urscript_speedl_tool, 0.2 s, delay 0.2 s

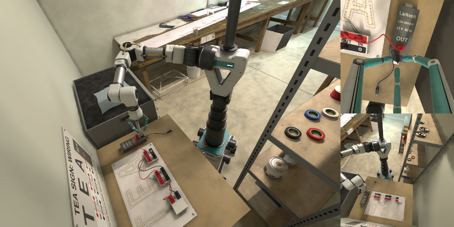R -266 755 587, -4 100 -3, -24 2 97, 30, tips 0 -21 200, 18 11 199, -18 10 199. Base. Camera 835, -8 72 69, 99 11 0

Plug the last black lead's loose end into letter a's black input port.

speedl(in_tool([-0.201, -0.003, -0.009, -0.02, -0.05, -0.42]), a=5)
rq_move(217)
set_thumb([0.000, 0.000, 0.000])
set_index([0.000, 0.000, 0.000])
set_middle([0.000, 0.000, 0.000])
set_base([0.000, 0.000, 0.00])
